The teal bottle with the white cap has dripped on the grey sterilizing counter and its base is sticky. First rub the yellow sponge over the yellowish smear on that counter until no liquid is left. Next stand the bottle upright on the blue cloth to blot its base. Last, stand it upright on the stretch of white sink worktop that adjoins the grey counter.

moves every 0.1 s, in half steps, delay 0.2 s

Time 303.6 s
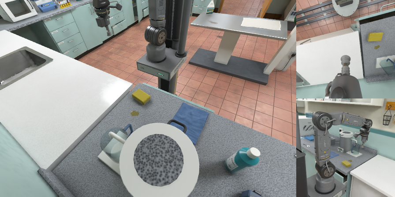C549 R448574428500600500584500445040e513520485

hold
R505504495
R511508487
R524518474
R538528460
R551538446
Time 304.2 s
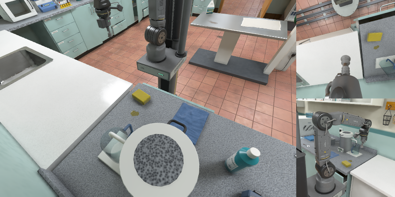C549 R450577425500600500584500445040e513520485

R558546435
R561552430
R563556430
R562560432
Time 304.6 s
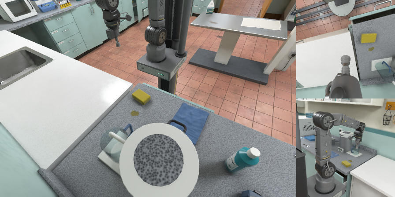C549 R463586411500600500584500445040e511520482

R560564435
R557570438
R552576443
R544582452
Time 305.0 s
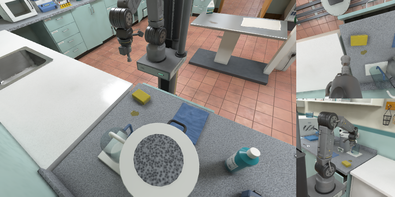C549 R475599398500600500584500445040e508520475

R536590458
R527590469
R516582483
R507562496
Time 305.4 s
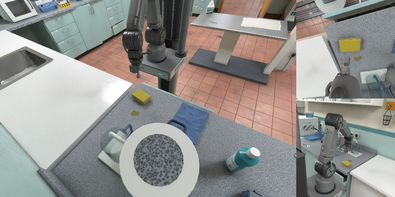C549 R484618388500600501584500445040e501522462

R500542500
R500522500
R500508500
hold
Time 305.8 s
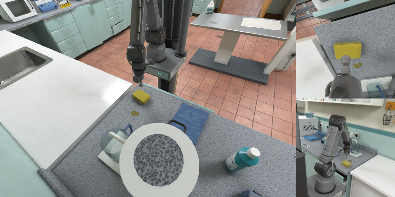C549 R485630387500600500584500445040e498525454

hold
R500500500
R500506500
R500516500
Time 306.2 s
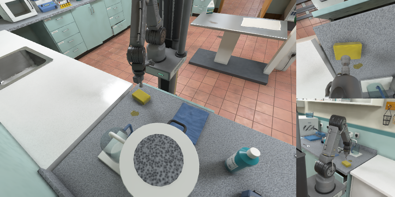C549 R485630387500600500584500445040e497525453

R502530499
R502542499
R502548499
R502548499
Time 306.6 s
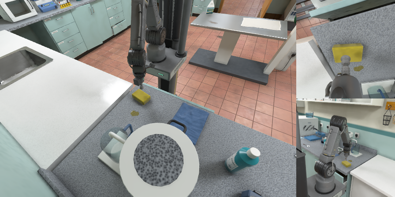C549 R485637387500600500584500445040e496527449

R500540500
R499528498
R499514490
R500506477
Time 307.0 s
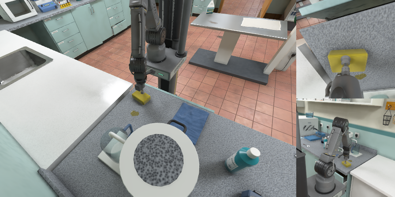C549 R486645386500600500584500445040e494530444

R498502463
R497502453
R497502445
R496502441
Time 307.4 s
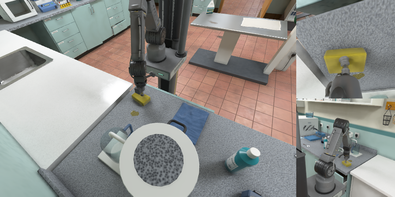C549 R485646379500600500584500445040e492533439

R493502440
R490502445
R487500454
R485500463
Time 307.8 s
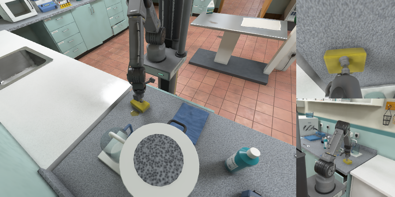C549 R484646368500600500584500445040e491537433

R485502475
R485502484
R485502485
R485502485
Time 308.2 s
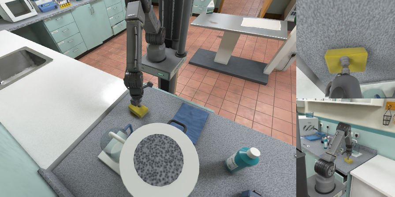C549 R481646362500600500584500445040e490541429

R485502485
R485500485
R485502485
R485502485
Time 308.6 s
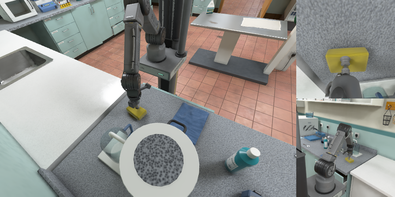C549 R478646358500600500584500445040e488543427

R486502487
R485502485
R485502485
R485500485
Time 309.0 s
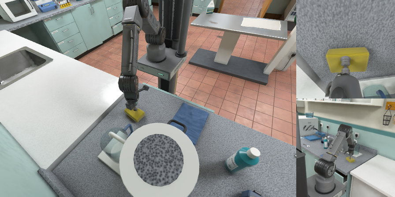C549 R475646356500600500584500445040e487545425

R488502487
R487502485
R485502485
R485502485
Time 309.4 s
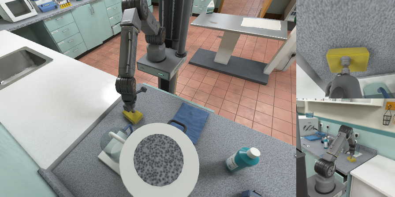C549 R473646353500600500584500445040e486547424

R486502487
R486500487
R488502487
R487502485
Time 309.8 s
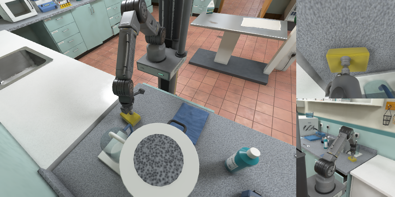C549 R470646350500600500584500445040e485550422

R488502487
R492502488
R507502479
R519502472
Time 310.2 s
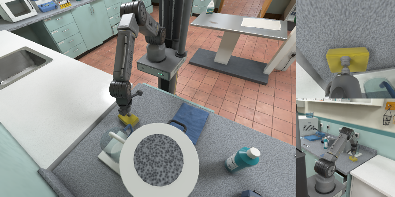C549 R468646347500600500584500445040e484552421

R514502477
R502502491
R483502507
R470502519
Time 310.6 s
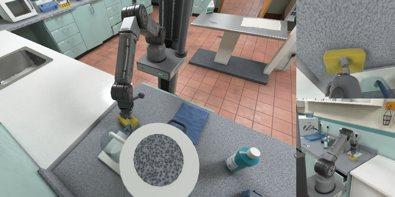C549 R470646343500600500584500445040e485554418

R462500528
R462500528
R475502515
R490502501
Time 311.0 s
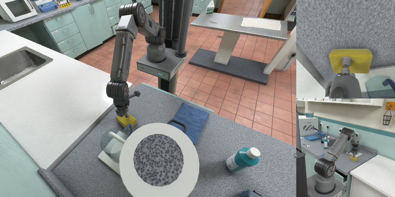C549 R464646347500600500584500445040e483553420

R508502483
R519502474
R515502481
R506502492
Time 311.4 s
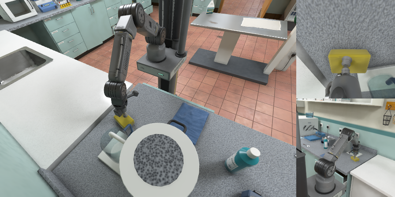C549 R464646346500600500584500445040e482554420

hold
hold
R501490502
R498478507
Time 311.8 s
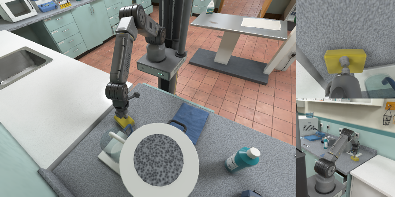C549 R465646345500600500584500445040e483554419

R495472505
R490472501
R479482483
R468496468
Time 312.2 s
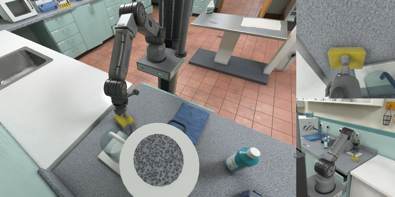C549 R464640346500600500584500445040e483552421

R473512470
R485522484
R495526495
R504528499
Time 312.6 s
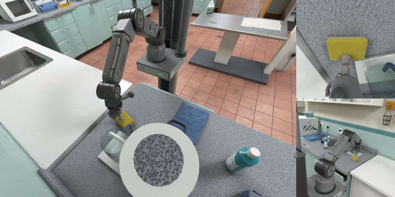C549 R459641340500600500584500445040e481557418

R524518495
R539508491
R537504498
R524502510
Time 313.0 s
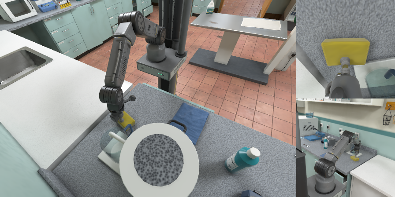C549 R463646339500600500584500445040e482559416

R506502527e495478518
R491502540
R485502548
R487502548
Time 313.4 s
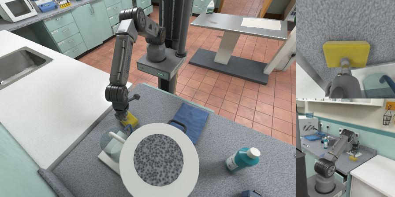C549 R465646343500600500584500445040e482556418

R498502536
R510502522
R530504504
R543504492
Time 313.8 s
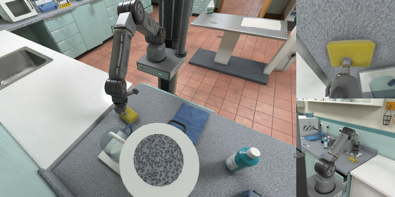C549 R463646351500600500584500445040e481551423

R551502488
R551502488
R539502497
R524502510
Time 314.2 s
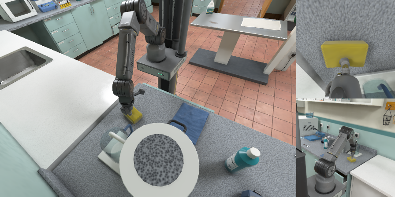C549 R473646349500600500584500445040e486549422

R506502527
R495502541
R506502548
R521502550
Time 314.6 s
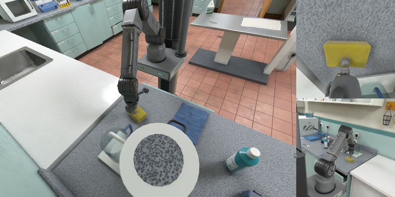C549 R476646354500600500584500445040e487546425

R527502557
R523502564
R516502570
R514502569
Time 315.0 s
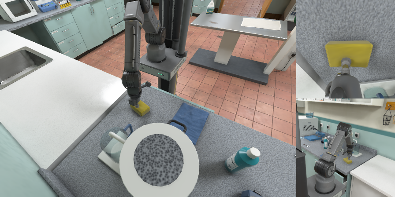C549 R480646366500600500584500445040e489539432

R511502559
R507504548
R506504534
R504502522
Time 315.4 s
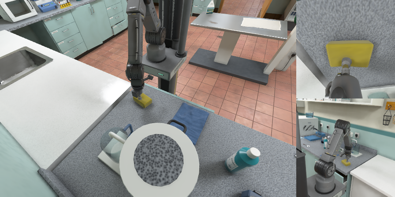C549 R482646377500600500584500445040e491534437

R503502512
R502502506
hold
hold
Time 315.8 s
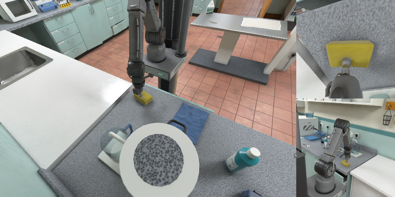C549 R483646381500600500584500445040e492533440

R498490501
R497476497
R499462496
R499448498
